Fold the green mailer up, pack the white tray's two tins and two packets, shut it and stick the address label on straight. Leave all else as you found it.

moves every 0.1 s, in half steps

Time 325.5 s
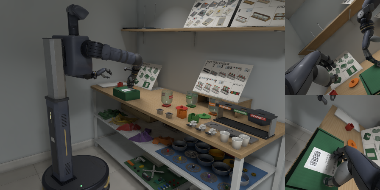C516 R476623751501599485455514588070t515505624i521589625m504589625r488590622l472592608e492549663 L424600773568553551453584474018t515470624i521437625m504437625r487436621l472434609e301579746

R500518500
R498514499
R499516497500500500500
Rm500503501
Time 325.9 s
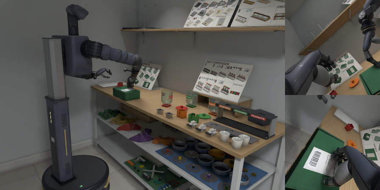C516 R476624752501599487455512589068t515505624i521589625m504586624r488590622l472592608e491550663 L424600773568553551453585474018t515470624i521437625m504437625r487436621l472434609e301579746

R502512497
R502498497m500505502
R504486493
R515486479m500504501
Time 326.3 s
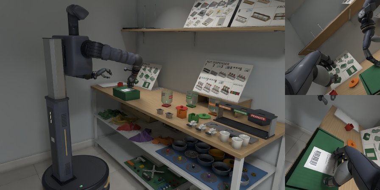C516 R477622751501599486455513588071t515505624i521589625m504591626r488590622l472592608e492550662 L424600773568553551453584474018t515470624i521437625m504437625r487436621l472434609e301580746

R527492463m500500499e524486468
R533498452m500498499
R531502456
R520512475
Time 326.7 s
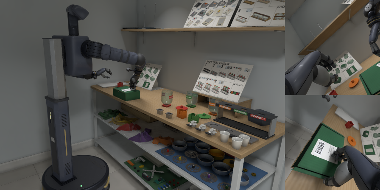C516 R483622741501599486455514588070t515505624i521589625m504590625r488590622l472592608e497548654 L424600773568553551453584474018t515470624i521437625m504437625r487436621l472434609e301580746

R507520492
R499518502
R498514499m500501501
R500514496
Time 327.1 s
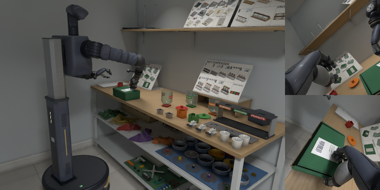C516 R483624742501599487455512589068t515505624i521589625m504587624r488590622l472592608e497549653 L424600773568553551453585474018t515470624i521437625m504437625r487436621l472434609e301579746

R502512497m500504502
R502498497
R498486496m500505502
R479488499
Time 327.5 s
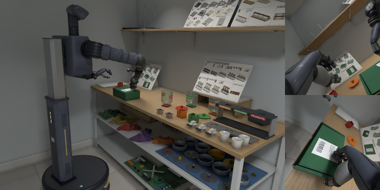C516 R483622741501599486455513588071t515504624i521589625m504591626r488590622l472592608e498549652 L424600773568553551453584474018t515470624i521437625m504437625r487436621l472434609e301580746

R462494501m500499500
R452498502
R457500502e498490508
R474510501e497496510
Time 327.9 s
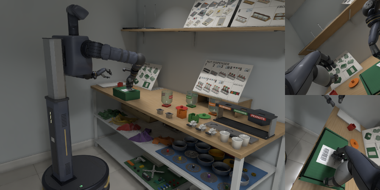C516 R474622742501599485455514588070t515505624i521589625m504590626r488590622l472592608e497547654 L424600773568553551453584474018t515470624i521437625m504437625r487436621l472434609e301579746

R493520500
R498520499
R502516497m500501500
hold
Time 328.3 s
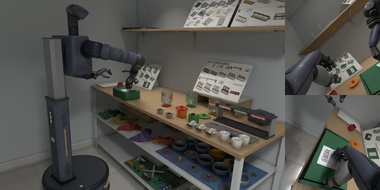C516 R473624742501599487455512589069t515505624i521589625m504587624r488590622l472592608e497548654 L424600773568553551453585474018t515470624i521437625m504437625r487436621l472434609e301579746

Rm500503501
R502514497
Rm500504502
hold
Rm500505502
R503510495
R503498495m499506503
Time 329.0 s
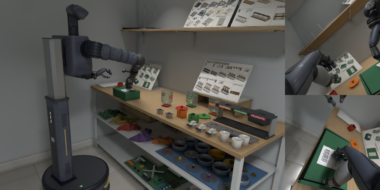C516 R473624742501599487455512589069t515505624i521589625m504587624r488590622l472592608e497548654 L424600773568553551453584474018t515470624i521437625m504437625r487436621l472434609e301579746

R498488499497500498500
R482488515500500493500m500505501
R466494529504500489500m500500499
R475508522503500490500m500497499
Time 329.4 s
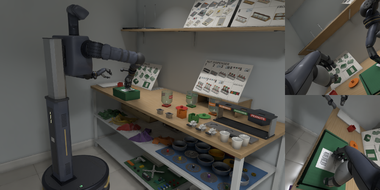C516 R470622745506599488456513589072t515504624i521589625m504593626r488590622l472592608e496546657 L425600773568553551453584474018t515470624i521437625m504437625r487436621l472434609e301579746

R490518508
R500518500m500498499
R502516497
hold
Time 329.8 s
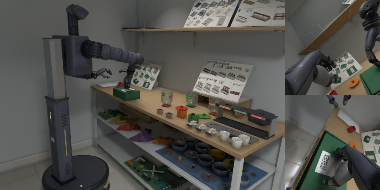C516 R468624747507599489456513589070t515504624i521589625m504589625r488590622l472592608e495547658 L424600773568553551453584474018t515470624i521437625m504437625r487436621l472434609e301579746

R503512495
R503498495m501500501
R498486492i499500501e504482500
R476486478e509478493
